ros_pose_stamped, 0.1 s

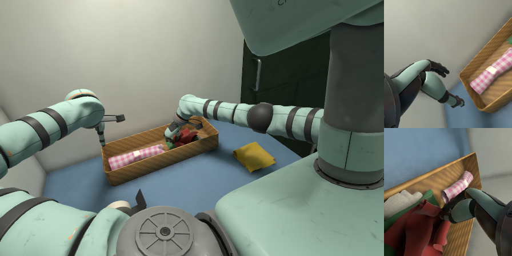R 678 45 829, 38 -12 -92, -4 99 -15, 0, tips 13 30 105, 18 41 105, 5 40 105. L 612 302 1002, 17 9 -98, -99 0 -17, 68, tips 13 1 105, 18 -80 105, 3 -80 105. Base. Camera -21 227 1370, 77 -31 -56, -42 -91 -8
right_pose: {position: {x: 0.6778, y: 0.0450, z: 0.8290}, orientation: {x: -0.034, y: 0.979, z: -0.070, w: 0.191}}
right_gripper: {position: 0.0000}
right_thumb: {thumb_x: 0.0130, thumb_y: 0.0302, thumb_z: 0.1051}
right_index: {index_x: 0.0179, index_y: 0.0414, index_z: 0.1052}
right_middle: {middle_x: 0.0046, middle_y: 0.0400, middle_z: 0.1055}
left_pose: {position: {x: 0.6116, y: 0.3023, z: 1.0018}, orientation: {x: -0.708, y: 0.699, z: -0.029, w: 0.092}}
left_gripper: {position: 0.0683}
left_thumb: {thumb_x: 0.0127, thumb_y: 0.0012, thumb_z: 0.1047}
left_index: {index_x: 0.0178, index_y: -0.0799, index_z: 0.1050}
left_middle: {middle_x: 0.0034, middle_y: -0.0796, middle_z: 0.1050}
base: {forward: 0.0000, left: 0.0000, turn_left: 0.000}

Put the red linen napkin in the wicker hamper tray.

right_pose: {position: {x: 0.6777, y: 0.0447, z: 0.8288}, orientation: {x: -0.034, y: 0.978, z: -0.070, w: 0.191}}
right_thumb: {thumb_x: 0.0165, thumb_y: 0.0595, thumb_z: 0.0912}
right_index: {index_x: 0.0155, index_y: 0.0250, index_z: 0.0967}
right_middle: {middle_x: 0.0041, middle_y: 0.0305, middle_z: 0.1000}
left_pose: {position: {x: 0.6116, y: 0.3022, z: 1.0017}, orientation: {x: -0.708, y: 0.699, z: -0.029, w: 0.092}}
left_gripper: {position: 0.0688}
left_thumb: {thumb_x: 0.0127, thumb_y: 0.0013, thumb_z: 0.1043}
left_index: {index_x: 0.0179, index_y: -0.0799, index_z: 0.1050}
left_middle: {middle_x: 0.0032, middle_y: -0.0800, middle_z: 0.1057}
